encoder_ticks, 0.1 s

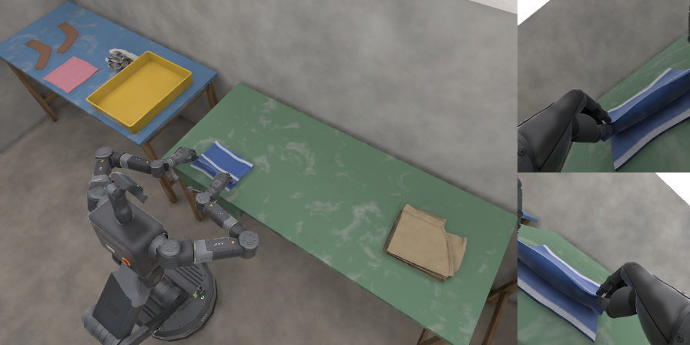R joints 79 43 -85 129 -2 -80 86, 546 -97 867, 61 8 -79, 79 5 61, 0, tips 14 39 124, 21 54 126, 1 50 126, -13 47 122, -28 49 109. L joints 74 51 -77 127 0 -65 80, 559 126 866, 60 -13 -79, -78 13 -61, 0, tips 15 -40 125, 21 -55 127, 2 -51 127, -12 -47 122, -28 -49 109. Torso joints 170. Base. Camera -123 -904 2458, 42 36 -83, 58 -81 -6
2950,2538,1084,3514,2024,1136,3032,0,14,39,124,21,54,126,1,50,126,-13,47,122,-28,49,109,2884,2628,1174,3498,2053,1307,2962,0,15,-40,125,21,-55,127,2,-51,127,-12,-47,122,-28,-49,109,170,0,0,2048

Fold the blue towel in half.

2898,2542,1053,3525,1897,1131,3067,0,21,79,101,19,28,113,5,37,119,-13,47,122,-28,50,109,2814,2635,1165,3511,1908,1317,3015,0,21,-84,100,19,-29,114,5,-37,119,-12,-47,121,-28,-49,109,170,0,0,2048
